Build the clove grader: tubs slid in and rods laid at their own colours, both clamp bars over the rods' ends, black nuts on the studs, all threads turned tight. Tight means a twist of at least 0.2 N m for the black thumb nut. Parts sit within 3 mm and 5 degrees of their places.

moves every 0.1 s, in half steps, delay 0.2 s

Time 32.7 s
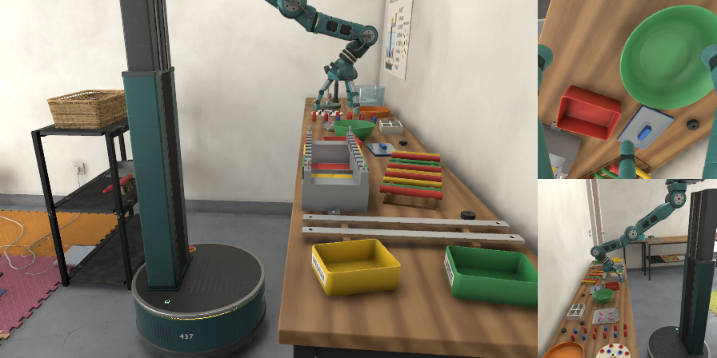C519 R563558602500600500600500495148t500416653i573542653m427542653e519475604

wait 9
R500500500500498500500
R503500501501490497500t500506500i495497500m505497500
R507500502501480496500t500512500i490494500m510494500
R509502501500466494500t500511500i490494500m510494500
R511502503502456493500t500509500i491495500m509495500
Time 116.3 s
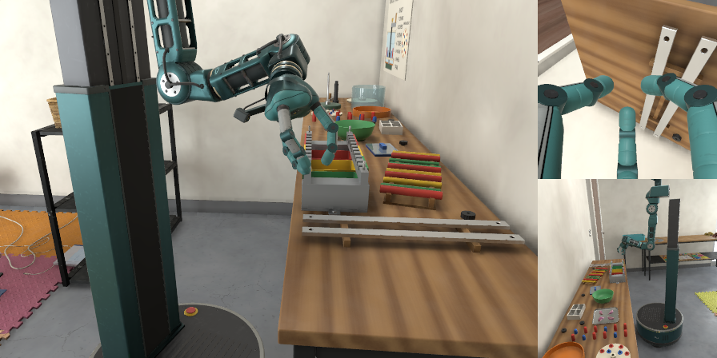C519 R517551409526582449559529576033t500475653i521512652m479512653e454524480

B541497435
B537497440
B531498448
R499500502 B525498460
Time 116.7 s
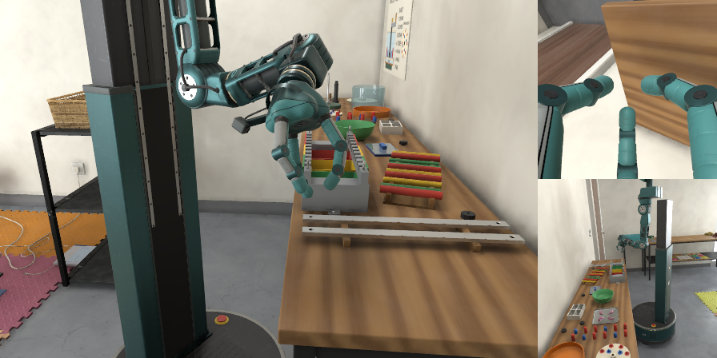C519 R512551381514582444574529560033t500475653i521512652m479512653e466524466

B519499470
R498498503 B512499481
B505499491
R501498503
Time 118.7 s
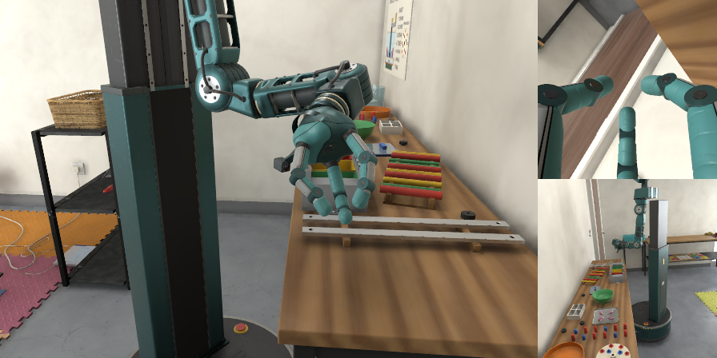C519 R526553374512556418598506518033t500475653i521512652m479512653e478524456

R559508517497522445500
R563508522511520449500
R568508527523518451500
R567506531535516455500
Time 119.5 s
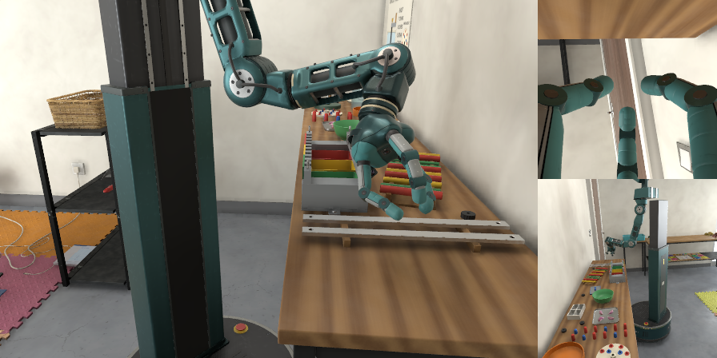C519 R555558387527565429577441474033t500475653i521512652m479512653e493520450

R552508550544514463500
R549508555546516464500
R544510560546516464500
R541510562546516464500
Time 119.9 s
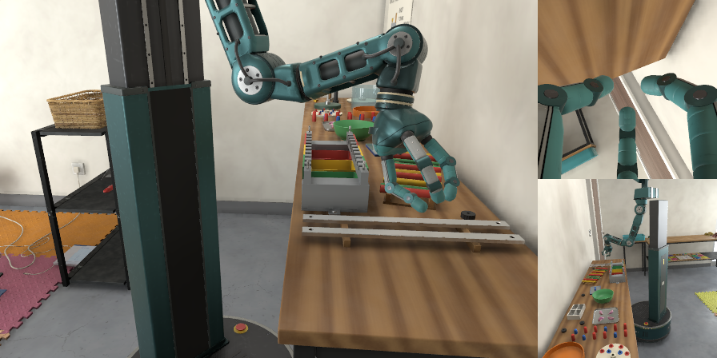C519 R565560398537576446558436450033t500475653i521512652m479512653e496519448

R536510566546516464500
R531510571545518466500
R526510572546520468500
R520512574548522472500
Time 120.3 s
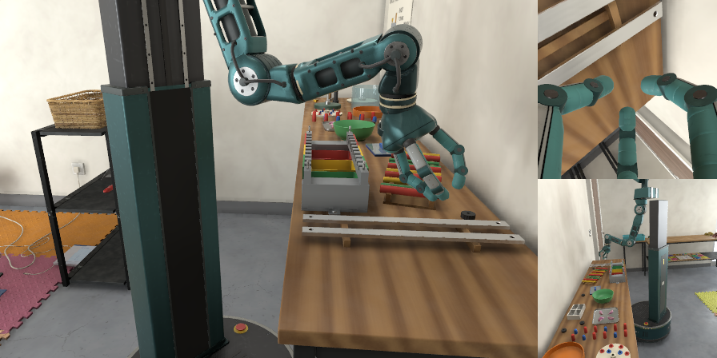C519 R574562415553579469530448420033t500475653i521512652m479512653e492520448

R518512574549522479500
R513510574549524495500
R511508570549526511500
R509508565545528523500
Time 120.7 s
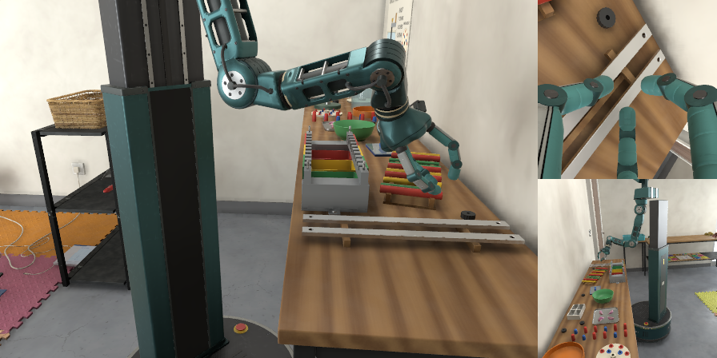C519 R577564431556582487510478403033t500475653i521512652m479512653e488521451

R507508561537530532500
R502508558531532538500
R500506557525534542500
R499506555519534543500
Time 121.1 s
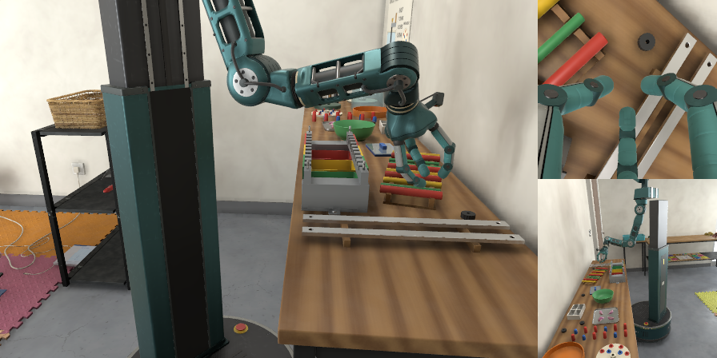C519 R578566445532595500488504401033t500475653i521512652m479512653e495519450

R498506552513532542500
R497504542508526534500
R498502529502518524500
R499502513500510512500
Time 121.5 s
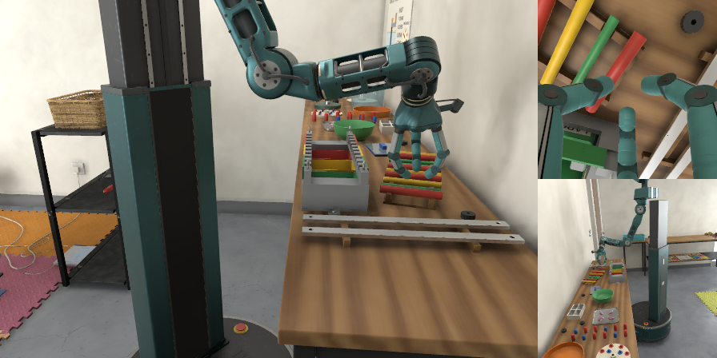C519 R576567455505600503466505406033t500475653i521512652m479512653e503516452

R498500503
hold
hold
R499518497508500498500
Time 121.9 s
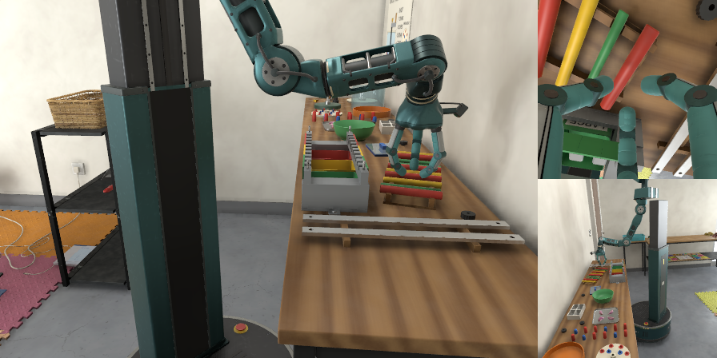C519 R576567456502600503463503407033t500475653i521512652m479512653e505516452

R498536496514500496500
R496544495514498496500
R497542494510498494500
R498538496
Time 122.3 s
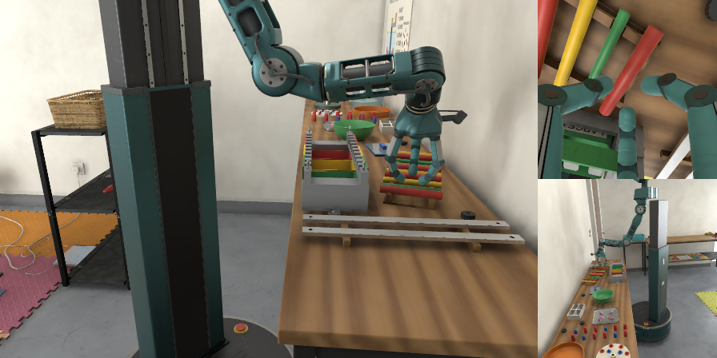C519 R576573455503599511464511407033t500475653i521512652m479512653e504516451

R498532499503500499500
R500518500
hold
hold
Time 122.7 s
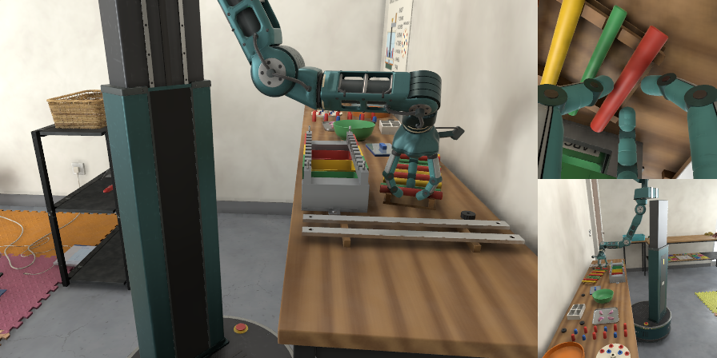C519 R576580455505599514464514408033t500475653i521512652m479512653e504516450

hold
Rt500503500i498499500m503498500
Rt500505500i496498500m505497500
Rt500501500i496498500
Ri496497500m504498500
Rt500504499i498499499m502499499
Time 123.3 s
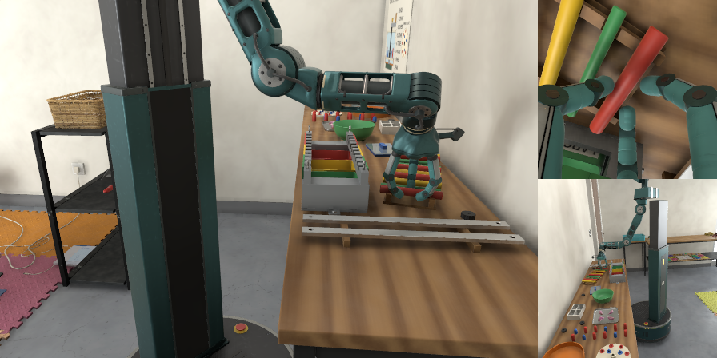C519 R576580455505599514465514408026t500477653i518511653m483510653e504516450

Rt500508497i494497497m506497497
R500500500t500512495i490494494m510494494
Rt500513495i489494494m512493494
R500498500
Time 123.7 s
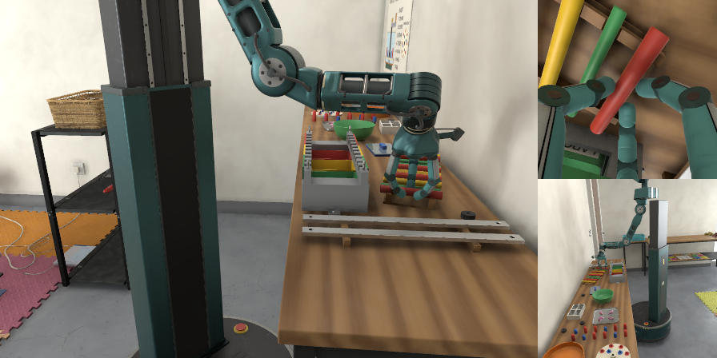C519 R576580455505599514465514408019t500478652i514508650m486508651e504516450

R500480500
R497460505
R483438522500496500500
R468424544500494500500
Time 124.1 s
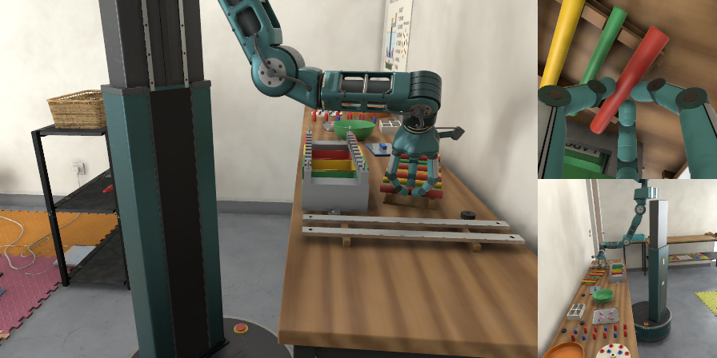C519 R576577455505599513464514408015t500478653i511507649m489506650e503516450

R454428566500490500500
R442444582500488500500
R434468592500486500500
R429490598502484501500
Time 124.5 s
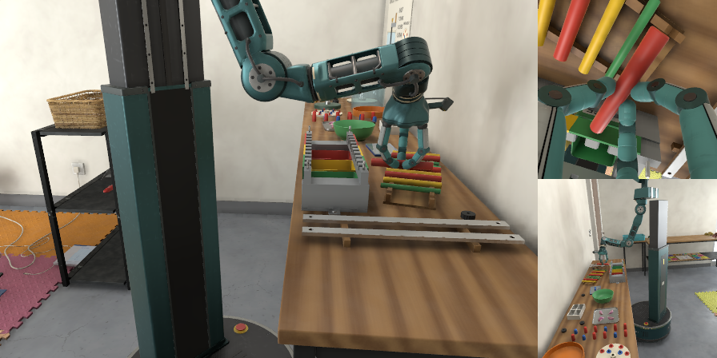C519 R566561468505599513471514405014t500478653i510506649m490506650e495520456

R427500601502484501500
R427500601500486500500
R433500593500486500500
R438502585502486501500
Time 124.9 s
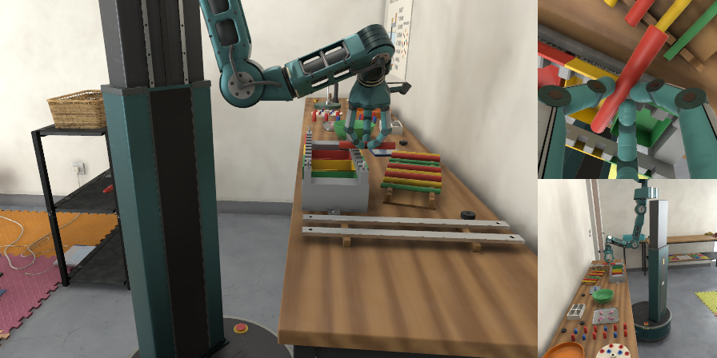C519 R550560489503599513481514403014t500478653i510506649m490506650e482523462

R454504566502490501500
R468504544502494501500
R484504521
R496502507
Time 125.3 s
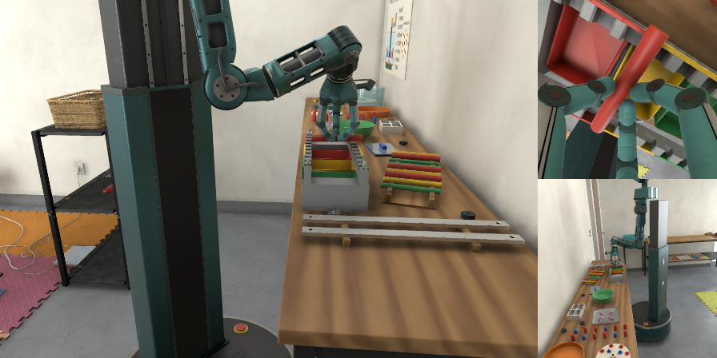C519 R539561504502599513489513402014t500478653i510506649m490506650e475524463

hold
hold
R501512498
R501522498
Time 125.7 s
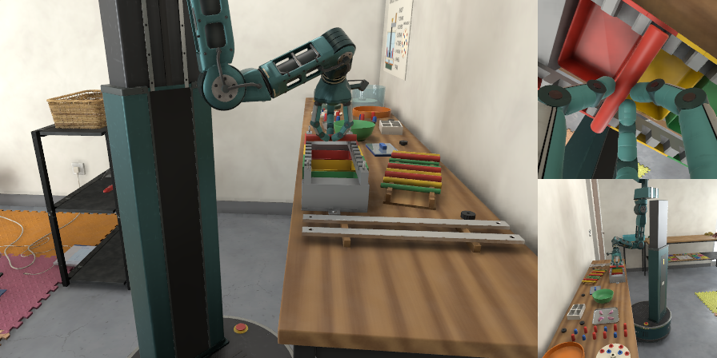C519 R539561505502599514489514402014t500478653i510506649m490506650e475524463

R499526497
R498524499
R500514500500502500500
R500504500
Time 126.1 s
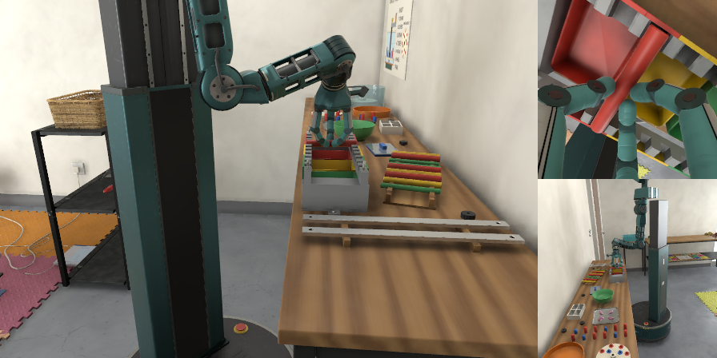C519 R539566505502599514489514402014t500478653i510506649m490506650e474524462

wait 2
Rt500512495i496498498m505497497
R500498500t500506497i502501501m499501500
R501496503t500500499i509505503m491505502
Rt500498500i511506504m489506503
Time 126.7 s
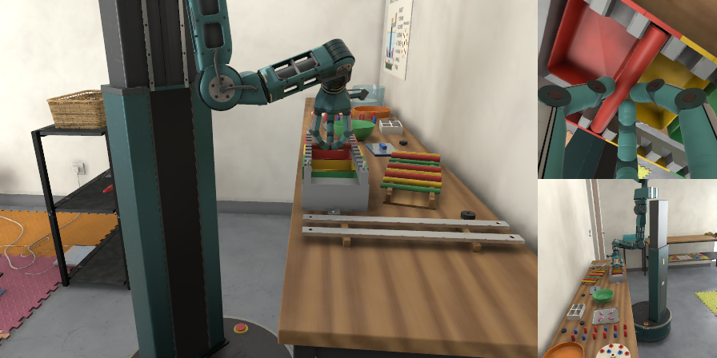C519 R539566504502599514488514402015t500477653i511506649m489506650e473524462

Rt500497499i511506503m489506502
R500494500t500497500i505503501
R502480497t500499500m498501500
R511466488
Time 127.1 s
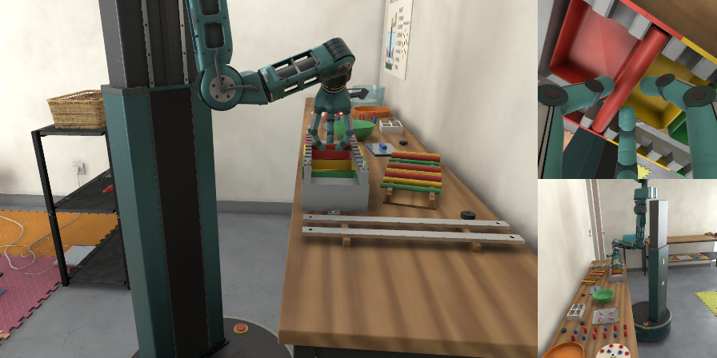C519 R539566505502599514488514402033t500475652i522513652m478513652e474524462

R538470462497506501500
R564484435495512502500
R581496417495516502500
R587502411493516501500
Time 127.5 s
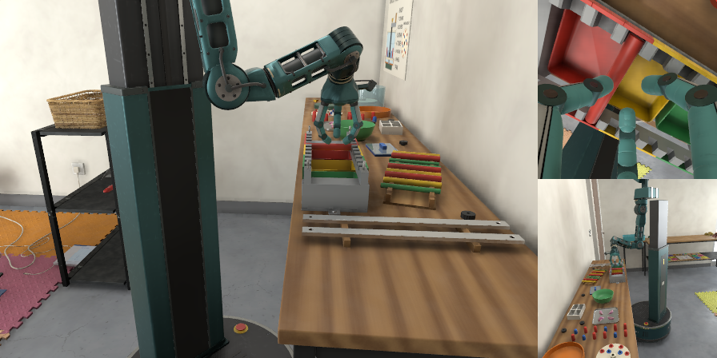C519 R549560495502599512483512402034t500475652i522513652m478513652e480524463

R586512409492516502500
R585520410492516502500
R580528416493516501500
R572530426494514499500
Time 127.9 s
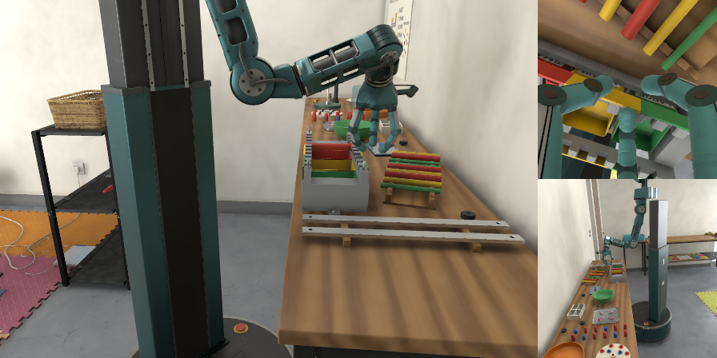C519 R565563478501600507472507404034t500475652i522513652m478513652e495520460

R555526444496510500500
R538518462496506500500
R518508480
R506502494498502499500
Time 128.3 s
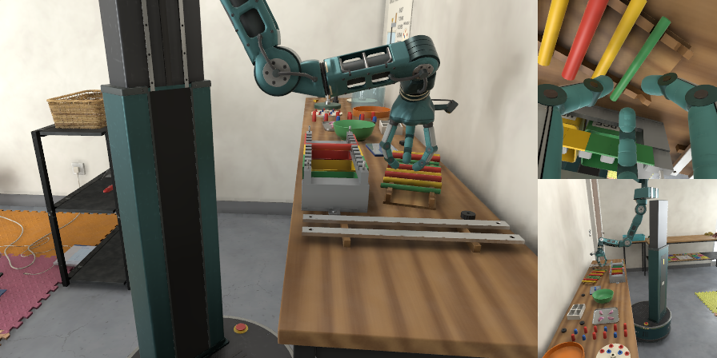C519 R578568465501600504465504407034t500475652i522513652m478513652e506516456

hold
hold
hold
hold
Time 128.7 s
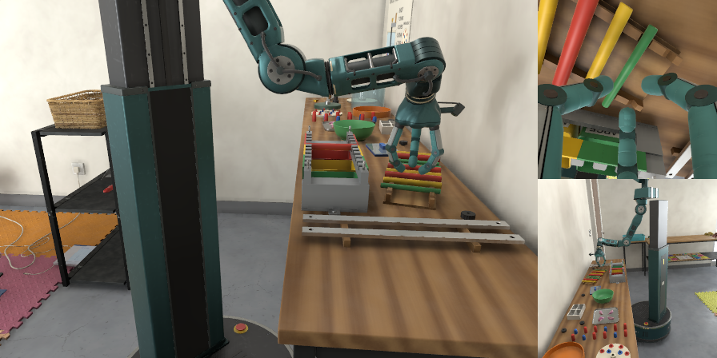C519 R579568464501600503464503407034t500475652i522513652m478513652e507515455

R498516499506500497500t500504500i496498500m504498500
R498534496512500495500t500503499i496498499m504498499
R498542495515500494500t500502500i499499500m501499500
R500542496512500495500t500502499i498499499m502499499
R499538497506500497500t500506498i494496497m506496497
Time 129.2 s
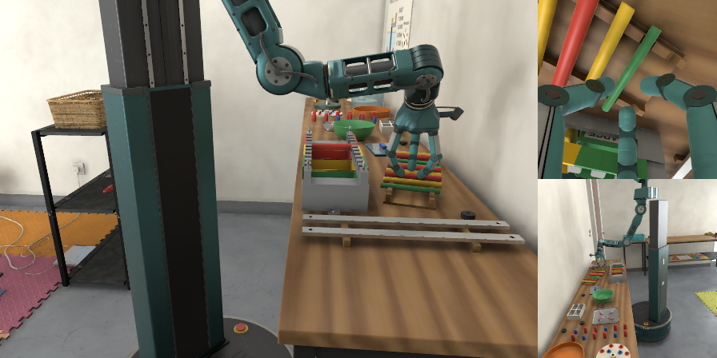C519 R579574464504599510464511407027t500478652i519511652m481511652e505516454

R501530498t500501500i499500500m501500500
R500518500t500503499i496498499m504498499
Rt500497501i503501502m497501502
Rt500501500i499499500m501499500
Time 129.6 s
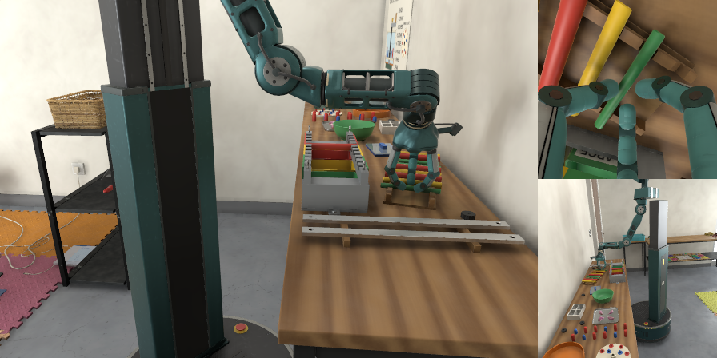C519 R579581464505599513464514408021t500481651i516509651m484509651e506515453

Rt500498502i503501502m497501502
Rt500500501i500500501m500500501
Rt500504501i497498501m502499501
Rt500505500m504498500
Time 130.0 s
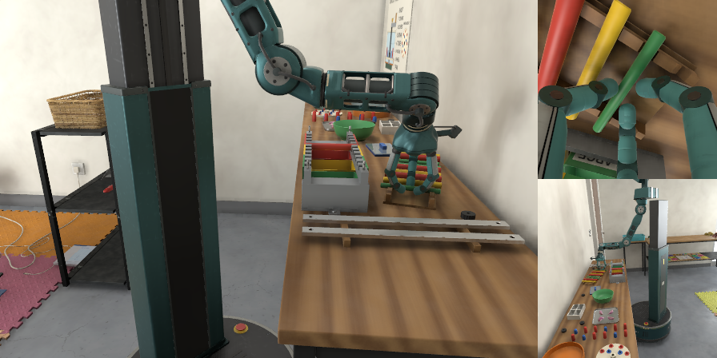C519 R579581464505599513464514408023t500480653i517510652m483510652e506515453

Rt500501500i495497500m504498500
Rt500503499i498499499m501499499
Rt500506497i495497497m505497497
Rt500511495i490494494m509495494
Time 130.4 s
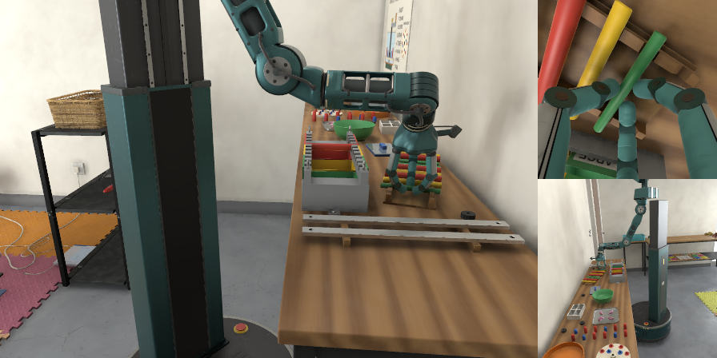C519 R579581464505599513464514408016t500482653i513507652m487508652e506515453

Rt500512494i488493493m511493493
R500498500i490494494m509495495
R498482499t500512495
R495462502
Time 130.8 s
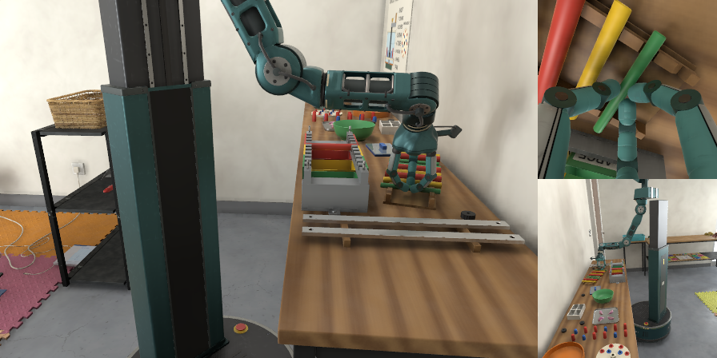C519 R579581464505599513464514408008t500483652i508505650m491505649e506516453

R478442506497496501500
R456428512496492502500
R433426517495488502500
R415434521494484503500
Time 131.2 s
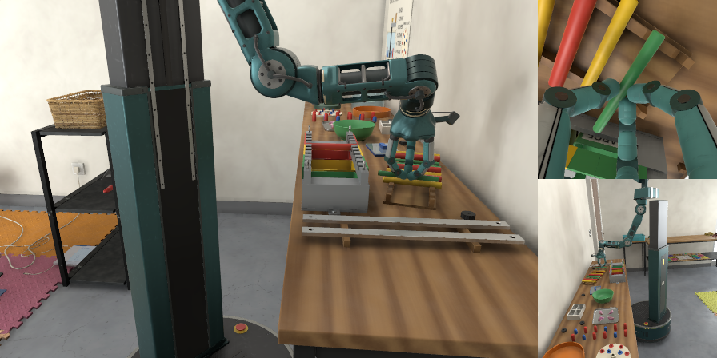C519 R572567465504599511468512406007t500482653i508504649m492505649e501518454

R401460525491482504500
R390488528490480506500
R393500527491482504500t500505498i493496497m506497498
R407502523492484502500t500496503i505503504m494503505
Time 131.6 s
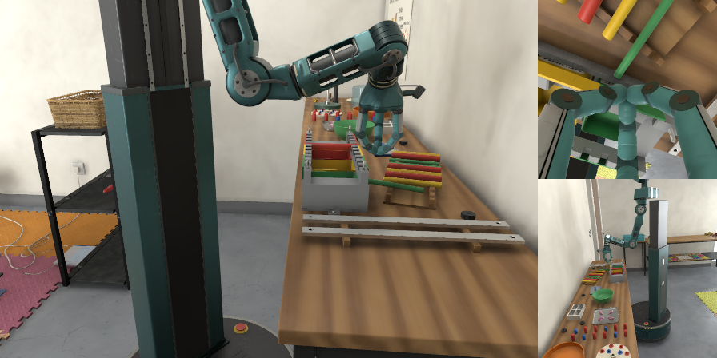C519 R550560470502600504480505402000t500491649i506504648m494504648e486522458

R445502512496490502500t500497502i503502502m496502503
Rt500496502i505503503m495503503
R502500501m498501501
Ri502501501
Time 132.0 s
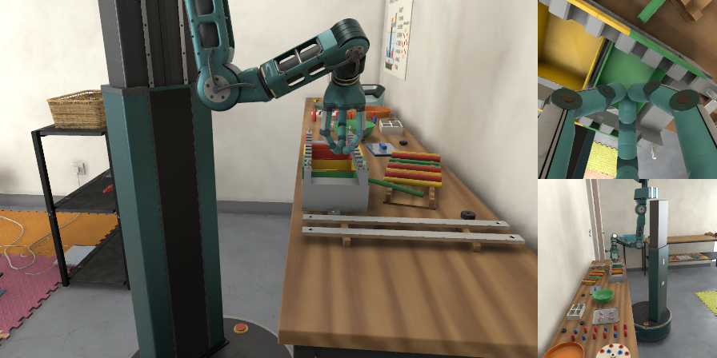C519 R540560472501600502486502401008t500488652i510506652m489506652e476524460

hold
hold
R518500496500504500500t500496500i504502500m496502500
R544500491500510500500t500492500i507504500m493504500
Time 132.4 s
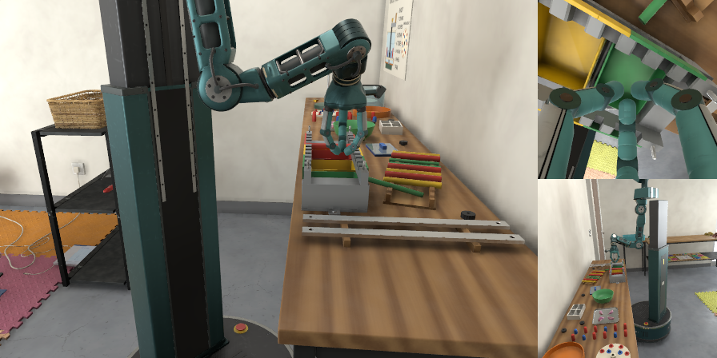C519 R541560472500600502486502401010t500487652i511507652m489507652e476524460

R575502485500516500500
R598506482503520499500
R605522481503520499500
R596536481501520498500
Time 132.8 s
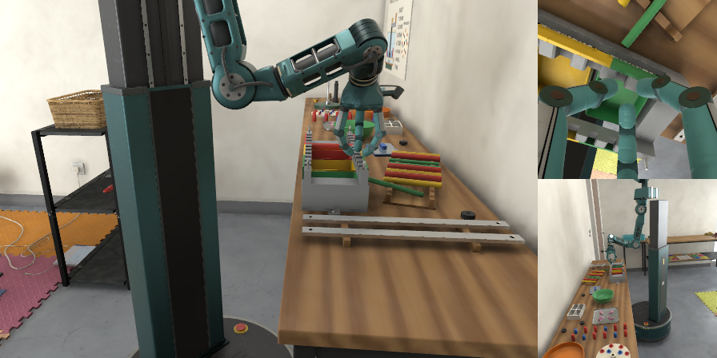C519 R555561470500600503476503403024t500479652i518510652m482510652e488522459

R572536486499516497500
R549526491499510497500
R524514495
R508506498501502498500
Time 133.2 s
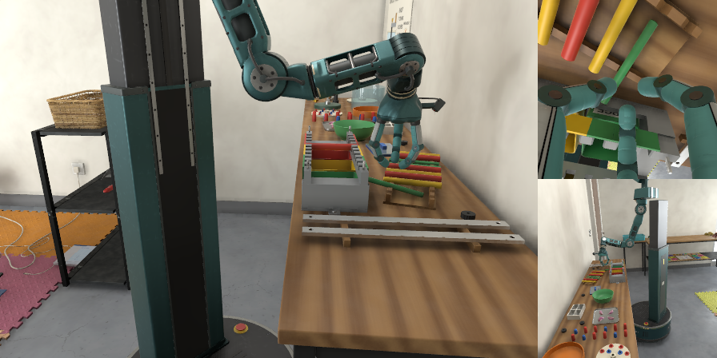C519 R572568467501600503465503406025t500479652i518511652m482510652e500518457

hold
hold
R501500498501510503500
R502502497506520506500
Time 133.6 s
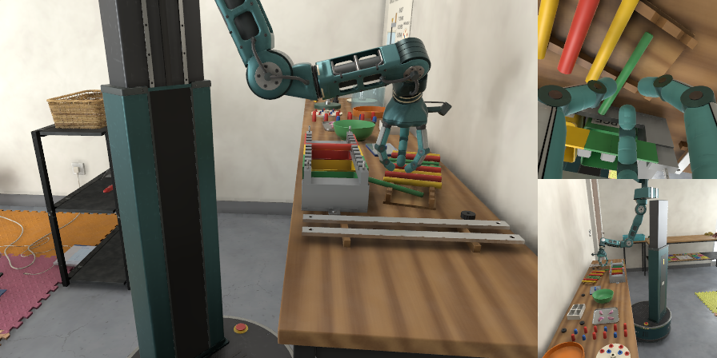C519 R573568467501600504463504407025t500479652i518511652m482510652e501518457

R506502494509532508500
R507504492513542510500
R507504492514548512500
R507506492514550512500
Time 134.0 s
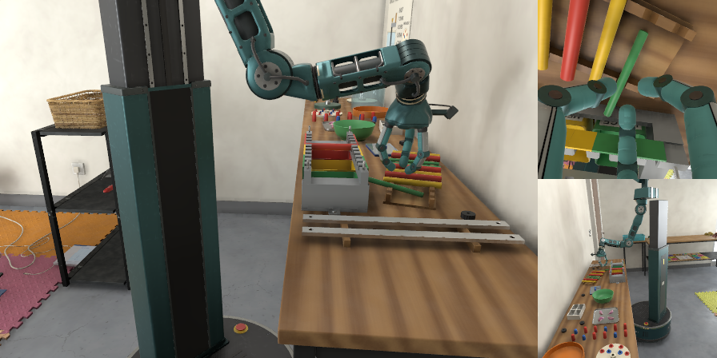C519 R574569466497599510444507418025t500479652i518511652m482510652e501518456

R509506492514550512500
R508506491514550512500
R508504491514550512500
R505506491515550513500
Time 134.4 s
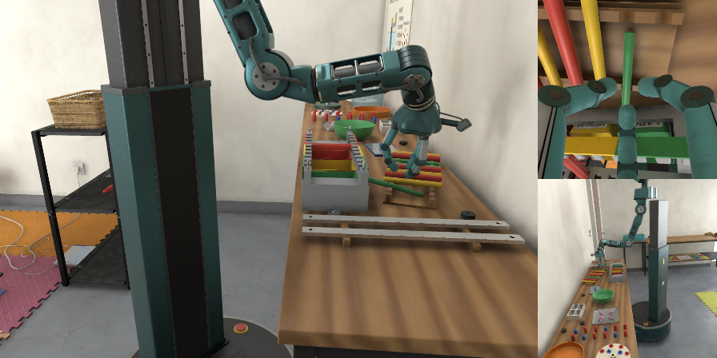C519 R576570464493597524414507449025t500479652i518511652m482510652e500518455

R505506491514548512500
R507506492512546511500
R506504494509538508500
R502502497506526506500
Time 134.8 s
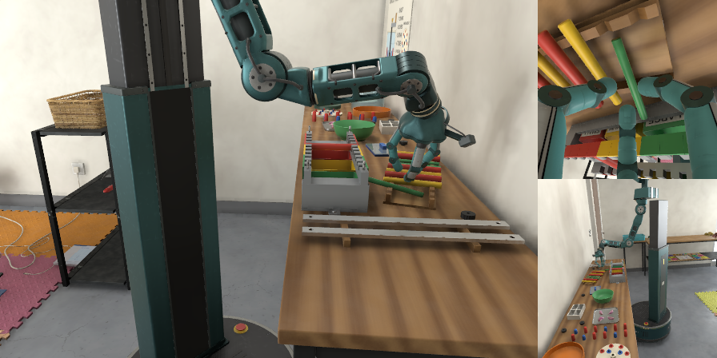C519 R577571463494594535402502479025t500479652i518511652m482510652e499519454

R501500498503512502500
R500500500502504501500
hold
hold
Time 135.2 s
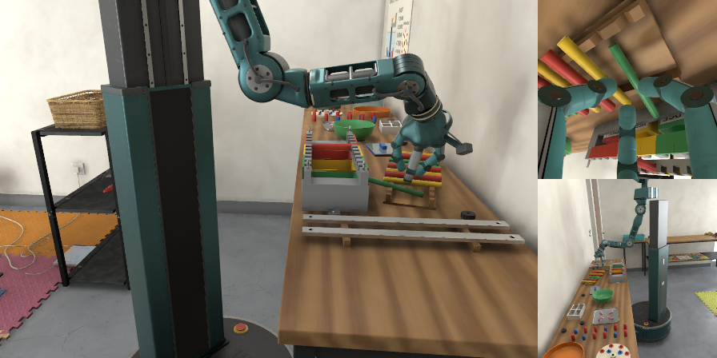C519 R577572463497592538400500491025t500479652i518511652m482510652e497519454

R499516506
R499530513
R498536515
R499534513499500497500
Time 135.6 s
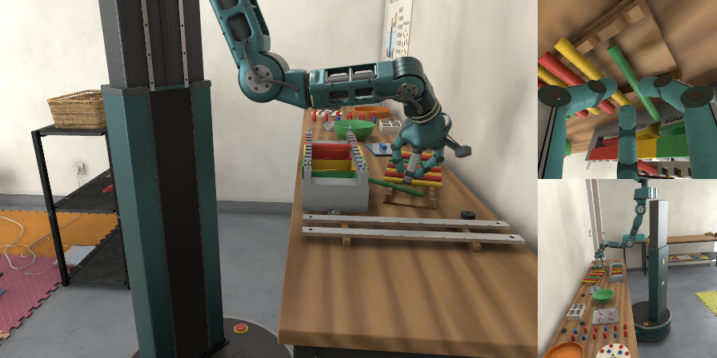C519 R577575464496592538400500491025t500479652i518511652m482510652e497519454

R499530511
R500524509
R500514504
hold
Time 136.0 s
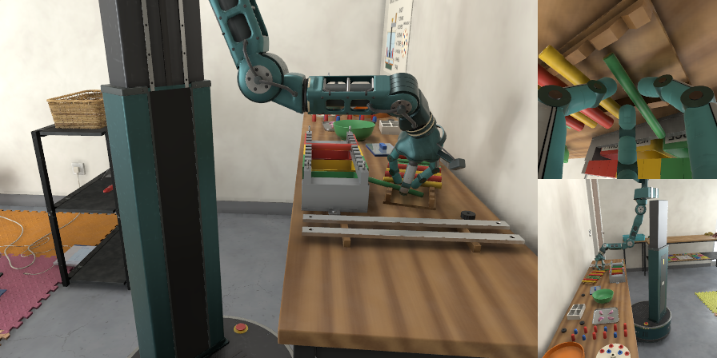C519 R577582467497592538400501491025t500479652i518511652m482510652e497519455

hold
hold
Rt500504500i496498500m503498500
hold
Rt500504500i496498500m503498500
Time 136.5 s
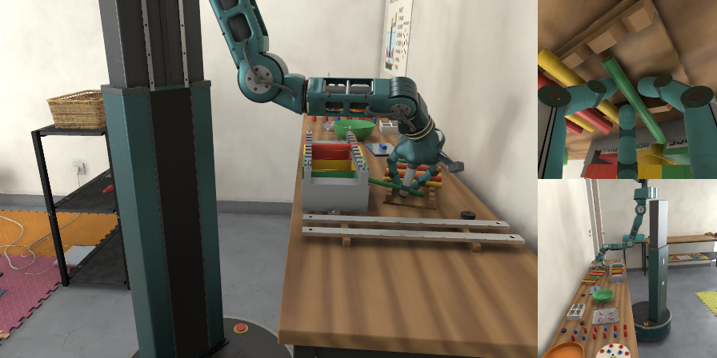C519 R577582467497592538400501491024t500480652i518510652m482510652e497519455

Rt500504500i496498500m504498500
Rt500504500i499500500m504498500
Rt500501500i499499500m501500500
Rt500503498i493496496m505497497
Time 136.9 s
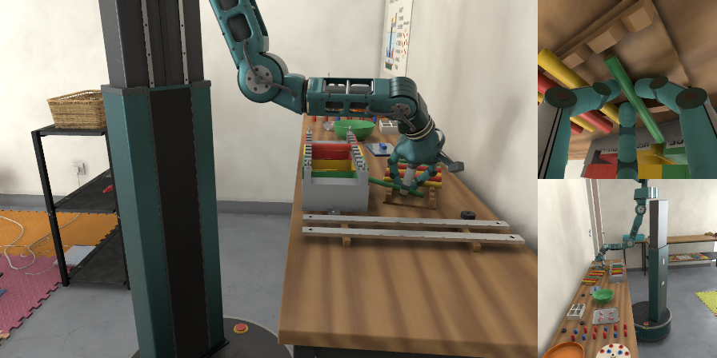C519 R577582467497592538400501491017t500484653i515509653m485509653e497519455

Rt500507496i488493493m510494494
R500492500t500506497i489494494m509495495
R500474500t500506498i489494495
R500452500t500505498m507496497
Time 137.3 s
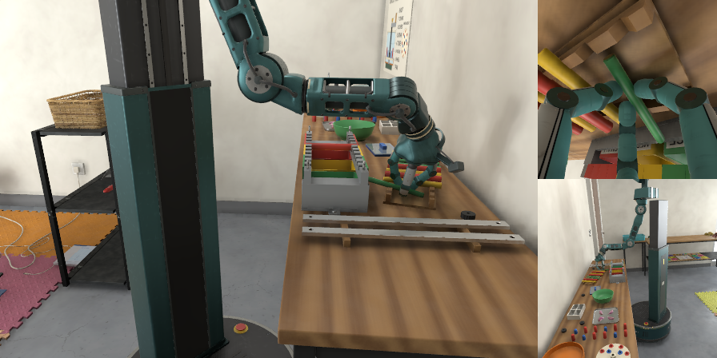C519 R577581467497592538400501491012t500487651i514508652m488507651e497519455

R500434500
R499422502
R497418505500496496500
R493416512503490483500t500505497i488493493m506497496
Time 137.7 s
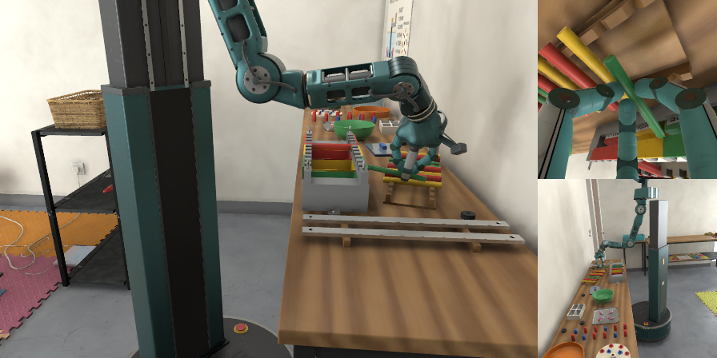C519 R577568467498592538400501491011t500487651i515509653m490505650e496520456

R483412522502480469500t500506497i486492493m507496496
R464426528499474465500t500507496i485491491m508495495
R438454529498474471500i485491492
R417494524497480485500
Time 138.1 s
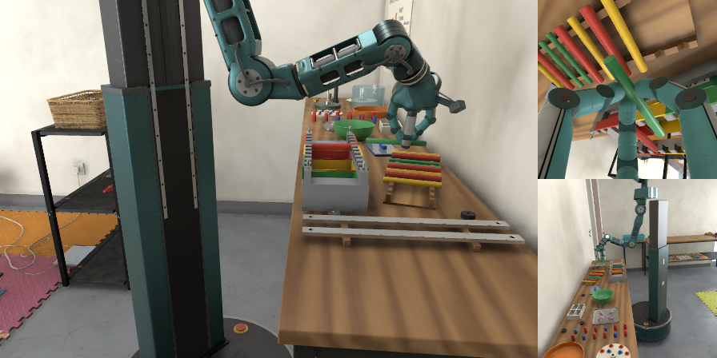C519 R573550471511592539404520479010t500488650i515509653m491505650e489522457

R408530517496486500500
R409546511495490509500
R413546508494492510500t500503499i487492493m505497497
R426536509495492509500t500501500i489494494m503498498
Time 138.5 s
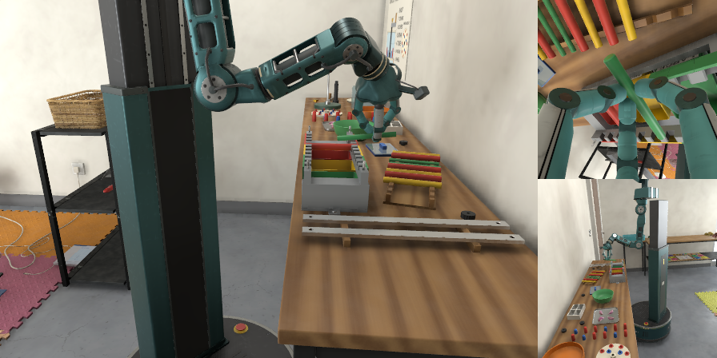C519 R554554474510592537408523467008t500490649i515509653m491505650e471524460

R444524505496494507500
R469514503497498505500
R488506500
R497502501
